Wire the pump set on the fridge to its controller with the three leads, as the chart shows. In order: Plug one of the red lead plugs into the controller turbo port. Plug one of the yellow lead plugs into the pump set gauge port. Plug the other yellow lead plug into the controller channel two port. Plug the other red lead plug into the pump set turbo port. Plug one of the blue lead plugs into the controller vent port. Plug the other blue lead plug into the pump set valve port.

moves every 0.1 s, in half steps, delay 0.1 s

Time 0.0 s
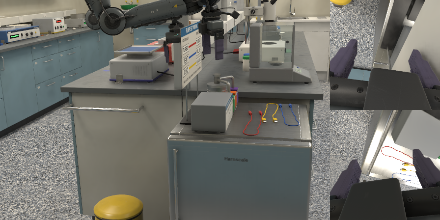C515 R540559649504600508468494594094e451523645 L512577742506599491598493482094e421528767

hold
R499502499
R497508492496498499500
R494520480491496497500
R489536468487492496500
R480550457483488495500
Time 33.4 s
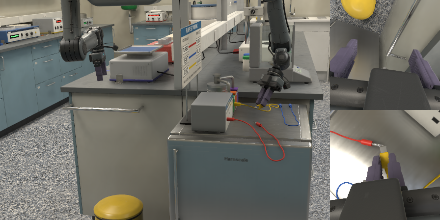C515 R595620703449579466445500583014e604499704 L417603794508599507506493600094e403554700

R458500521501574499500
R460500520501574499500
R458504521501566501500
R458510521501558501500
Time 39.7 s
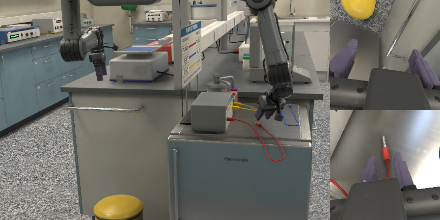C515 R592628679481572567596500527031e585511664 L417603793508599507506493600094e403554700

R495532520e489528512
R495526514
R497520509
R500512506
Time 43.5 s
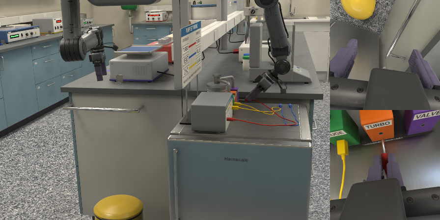C515 R591626749434573519527500596012e601506710 L417603793508599507506493600094e403554700

R496500502499498499500
R490500502498498496500
R486500503
R486500503
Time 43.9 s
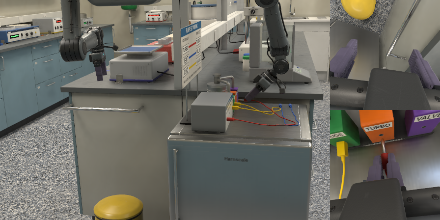C515 R590626749435574518526500597012e601505710 L417603794508599507506493600094e403554700

R482500505
R478500506
R476500508
R476502508
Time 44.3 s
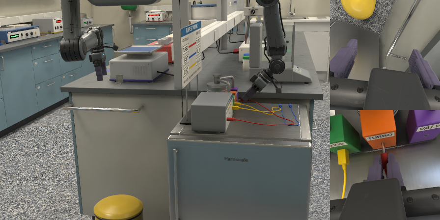C515 R586626750436574518526500596012e602504709 L417603793508599507506493600094e403554700

R469502510502500504500
R468504511
R464504513502498507500
R458504513
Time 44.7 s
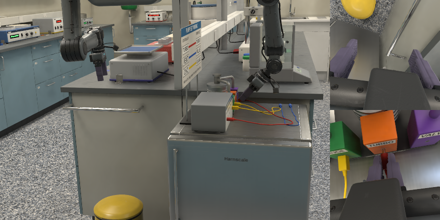C515 R583626751436575518527500596012e602504709 L417603793508599507506493600094e403554700

R461504513
R468504511
R468504511
R468504511503500508500
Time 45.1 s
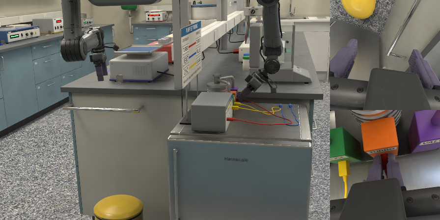C515 R581626752436575517526500597012e602504709 L418603793508599507506493600094e403554700

hold
hold
R487502505500500503500
R503500500500500500500
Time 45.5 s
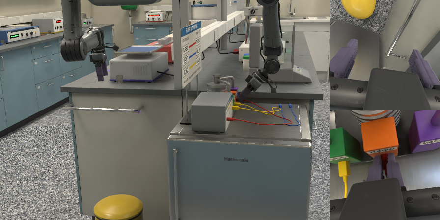C515 R581626752436574517526500596012e602504709 L418603793508599507506493600094e403554700

R507500498500500500500
hold
R506500500500500497500
hold
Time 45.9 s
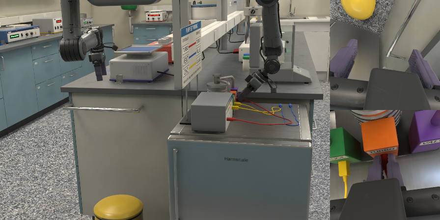C515 R581626752435574517526501597012e602504709 L416602793508599507506493600094e403554700

hold
R504500498500500500516
R503500500
hold
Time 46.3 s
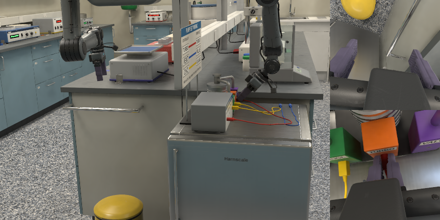C515 R581626752435574517526500597012e602504709 L416603794508599507506493600094e403554700

R500500500
hold
hold
R501492499
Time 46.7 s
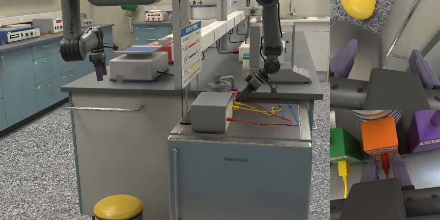C515 R581626752436575517526500597028e602504709 L417603793508599507506493600094e403554700

R506484500
R514472497500504500500
R521464498501510501504
R534464496501522501500
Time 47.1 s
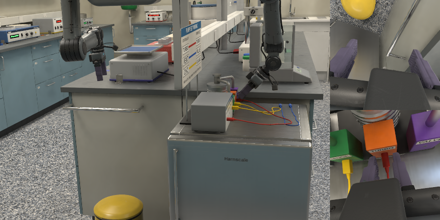C515 R583621751436575519528500596028e603501707 L417602794508599507506493600094e403554700

R544470494501536501500
R556480492501550501500
R565490495504560501500
R569496496504566501500
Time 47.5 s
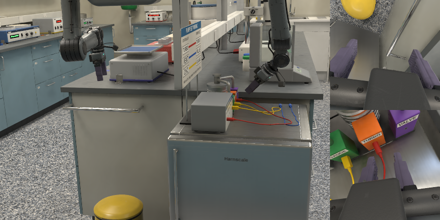C515 R594616750444574538556500583032e605493700 L417603793508599507506493600094e403554700

R571500495504570501500
R573506492506570503500e494516486
R575516490506570503500
R575522493504570501500
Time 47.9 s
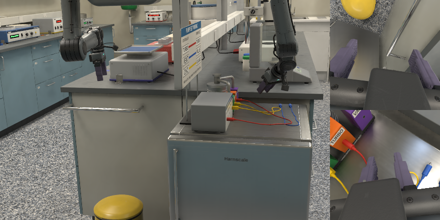C515 R610616749470572563590499544032e605493695 L417603793508599507506493600094e403554700

R572528488504570501500
R566526488504562501500
R556524487503552500500
R542516490501538499500
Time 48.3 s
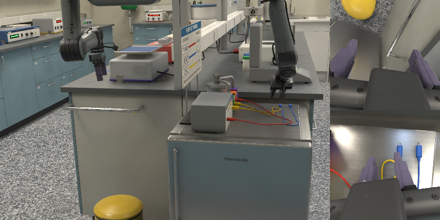C515 R625621747502570572600500497032e602500692 L417603793508599507506493600094e403554700

R525510493500524500500
R513504498500512500500
hold
hold
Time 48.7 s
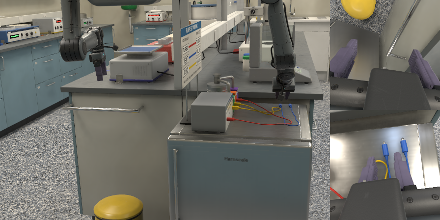C515 R630623746513569571598500482032e601502691 L417603794508599507506493600094e403554700

R500508506
R500516514500498500500
R502526524
R505534532500498500500
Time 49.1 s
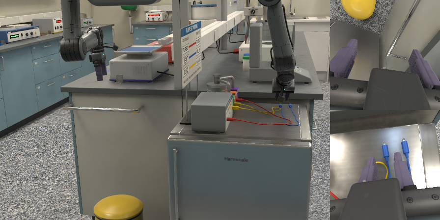C515 R630626748513569571598500482032e600505691 L417603793508599507506493600094e403554700

R504534531
R504530525500498500500
R503524517
R502518510
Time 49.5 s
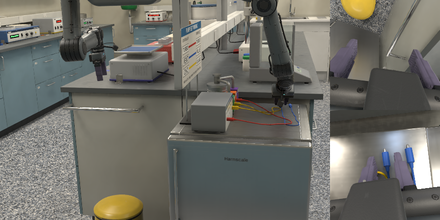C515 R631633754511569571599500484032e596514693 L417603794508599507506493600094e403554700

R500512506
R500508503
hold
hold
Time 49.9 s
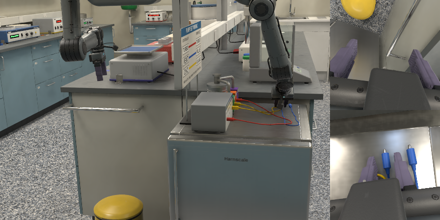C515 R631635755512569571599500484032e594517694 L417603793508599507506493600094e403554700

R500500500500500500468
hold
hold
hold
hold
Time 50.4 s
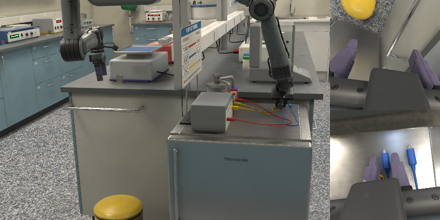C515 R631635755512569571599500484016e594517695 L417603793508599507506493600094e403554700

hold
hold
hold
R500494500
R499484499500498500500
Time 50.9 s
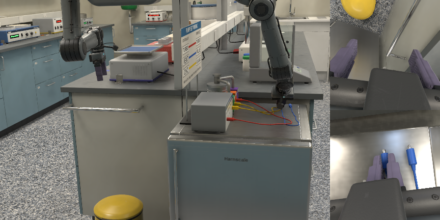C515 R631635755512569571599500484012e594517695 L417603793508599507506493600094e403554700

R495468490500494500500
R487456479500486500500
R472448460500476500500
R454448444500466500500
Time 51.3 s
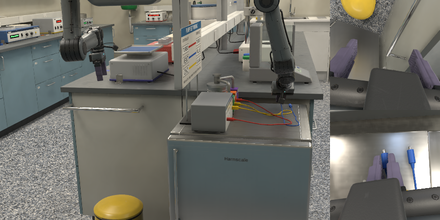C515 R629627752506569572600500491012e598510693 L417603794508599507506493600094e403554700

R440454430500456500500
R428462419501448501500
R422470411501446501500
R418476407500446500500
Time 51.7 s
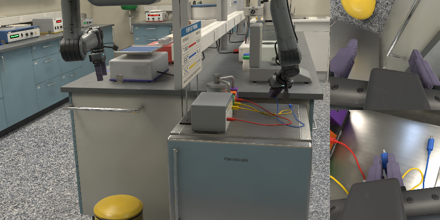C515 R615618735482570570597500525012e602498690 L417603794508599507506493600094e403554700

R418484407500446500500
R419492405499446501500
R419504405500446503500
R420514404501446501500
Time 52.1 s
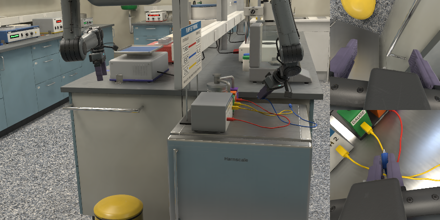C515 R597615714456570556579500562012e603493688 L417603793508599507506493600094e403554700

R420520407500446500500
R423522415499448499500
R433524434500452500500
R438526453499456501500
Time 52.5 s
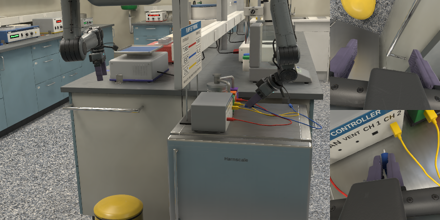C515 R580619695437570535549499587012e603495688 L417603793508599507506493600094e403554700

R451524476497466500500
R464518494499478499500
R479512502500488500500
R487506502
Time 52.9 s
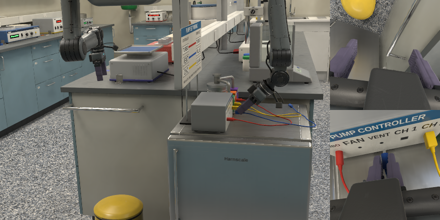C515 R570623690431569520528500596012e603496691 L417603794508599507506493600094e403554700

R496502502
hold
hold
hold
R496500502499498499500
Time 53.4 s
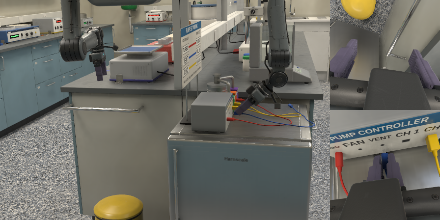C515 R569624690431569520527500596012e603497691 L417603793508599507506493600094e403554700

R492500500
R489500503
R486502503
R482502505501500501500
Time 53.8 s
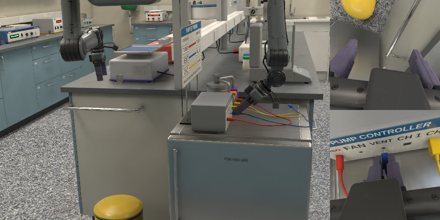C515 R567624691431570519526500596012e603496691 L417603793508599507506493600094e403554700

R478500506e500506508
R473502508502500504500
R469502510
R466502510502500507500
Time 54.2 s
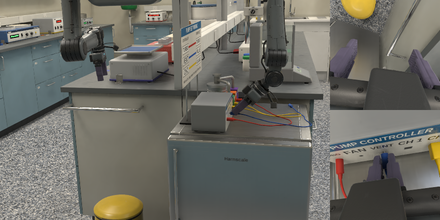C515 R566624691431570519526500597012e603497693 L417603793508599507506493600094e403554700

R469504510
hold
hold
hold
R489502503500500503500
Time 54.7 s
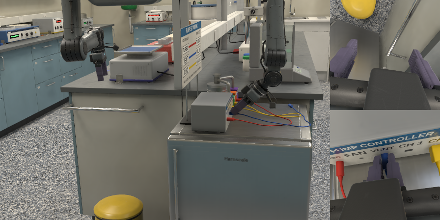C515 R565624691431570519526500597012e603497693 L417603793508599507506493600094e403554700

R503500500499500499500
R507500498
hold
hold
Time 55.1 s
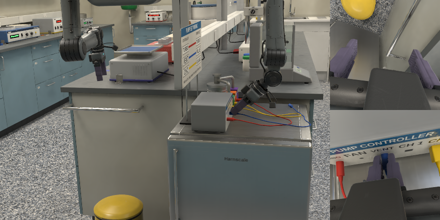C515 R565624691431570518526501597012e603496693 L416602794508599507506493600094e403554700

R504500498500500497516
R503500500
hold
R500500500500500500500
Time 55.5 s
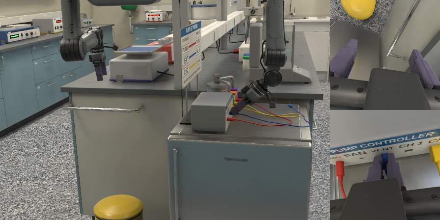C515 R565624691431571518526500597013e603496693 L417603794508599507506493600094e403554700

hold
hold
R503492500
R508482500
